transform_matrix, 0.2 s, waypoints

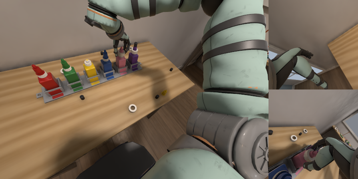R 560 -246 123, 0 0 -100, 33 -94 0, 47, tips 13 10 104, 18 69 105, 4 69 105. L 441 389 284, 0 0 -100, -95 -30 0, 81, tips 13 10 103, 18 -89 104, 3 -90 105. Base. Camera 216 -45 406, 38 -41 -83, -53 -83 17
right matrix: 0.944 0.331 -0.005 0.560 0.331 -0.944 0.000 -0.246 -0.005 -0.001 -1.000 0.123; gripper: 0.047; thumb: 0.013 0.010 0.104; index: 0.018 0.069 0.105; middle: 0.004 0.069 0.105
left matrix: 0.298 -0.955 -0.001 0.441 -0.955 -0.298 0.004 0.389 -0.004 0.000 -1.000 0.284; gripper: 0.081; thumb: 0.013 0.010 0.103; index: 0.018 -0.089 0.104; middle: 0.003 -0.090 0.105
base: 0.000 0.000 0.000

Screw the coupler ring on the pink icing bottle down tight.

right matrix: 0.703 0.711 -0.002 0.559 0.711 -0.703 0.005 -0.247 0.002 -0.005 -1.000 0.123; thumb: 0.013 0.009 0.104
left matrix: 0.298 -0.955 -0.001 0.441 -0.955 -0.298 0.005 0.388 -0.005 -0.001 -1.000 0.284
